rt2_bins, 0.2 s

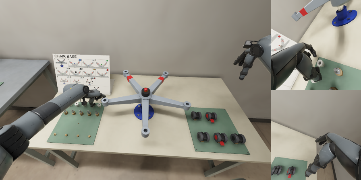R 499 -578 371, 0 -1 -100, 82 -57 0, 96, tips 17 -13 122, 29 106 123, 6 107 125, -18 107 121. L 687 148 46, 1 1 -100, -62 79 0, 22, tips 17 -20 108, 26 -72 109, 6 -44 74, -13 -40 67. Base. Head -10 46. Camera 130 -14 711, 69 -12 -72, -18 -98 0

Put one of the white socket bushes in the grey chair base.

0 128 128 128 128 128 128 0 128 128 128 128 128 128 128 128 128 128 128 128 127 126 121 126 128 126 197 128 128 128 128 128 128 128 128 128 128 128 128 128 128 128 128 128
